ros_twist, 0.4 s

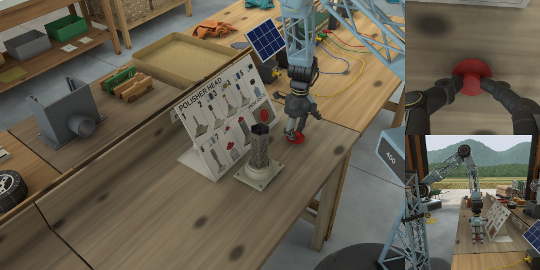R 239 -469 38, 0 0 -100, -78 -63 0, 23, tips 0 -26 175, 30 122 160, 0 21 177, -30 120 161. Base. Camera 698 495 927, -8 -76 -64, -98 18 -9

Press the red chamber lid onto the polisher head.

twist: {linear: {x: 0.002, y: 0.000, z: 0.093}, angular: {x: 0.00, y: 0.00, z: 0.00}}
gripper: {position: 0.007}
thumb: {thumb_x: 0.000, thumb_y: 0.009, thumb_z: -0.006}
index: {index_x: 0.000, index_y: -0.024, index_z: 0.015}
middle: {middle_x: 0.000, middle_y: -0.010, middle_z: -0.007}
ring: {ring_x: 0.000, ring_y: -0.029, ring_z: 0.017}
cmd_vel: {linear: {x: 0.000, y: 0.000}, angular: {z: 0.000}}
